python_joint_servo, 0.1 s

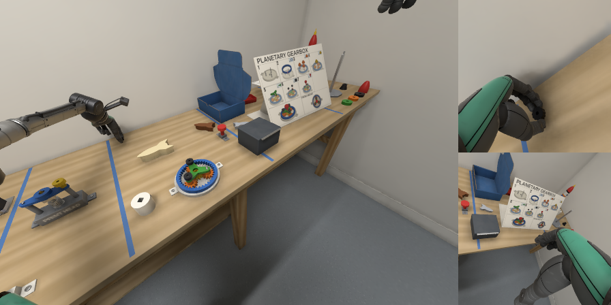R joints 136 41 -71 92 -90 101 -137, 520 -141 388, 0 1 -100, 99 16 1, 96, tips 15 -12 123, 21 106 124, 4 106 125, -13 107 122, -28 104 102. L joints 113 64 -112 48 77 -53 45, 618 665 16, -1 0 -100, -63 -78 0, 20, tips 15 -27 125, 24 -61 126, 6 -61 126, -10 -40 66, -22 -39 59. Torso joints 142. Base. Camera 205 24 385, 72 23 -66, 25 -97 -7
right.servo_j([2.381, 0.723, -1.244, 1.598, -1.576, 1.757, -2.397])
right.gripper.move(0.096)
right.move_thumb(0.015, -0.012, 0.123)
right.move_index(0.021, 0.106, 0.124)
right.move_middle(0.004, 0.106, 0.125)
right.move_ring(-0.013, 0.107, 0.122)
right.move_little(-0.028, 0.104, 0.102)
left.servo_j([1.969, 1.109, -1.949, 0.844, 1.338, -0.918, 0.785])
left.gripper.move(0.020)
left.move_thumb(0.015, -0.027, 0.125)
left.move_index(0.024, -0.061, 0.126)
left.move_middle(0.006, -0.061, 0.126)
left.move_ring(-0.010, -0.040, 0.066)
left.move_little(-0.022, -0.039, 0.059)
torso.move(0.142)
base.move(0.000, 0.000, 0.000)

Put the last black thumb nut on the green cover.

left.servo_j([1.978, 1.110, -1.945, 0.846, 1.335, -0.929, 0.780])
left.gripper.move(0.003)
left.move_thumb(0.016, -0.039, 0.122)
left.move_index(0.023, -0.059, 0.124)
left.move_middle(0.006, -0.057, 0.123)
left.move_ring(-0.010, -0.040, 0.063)
left.move_little(-0.021, -0.039, 0.057)
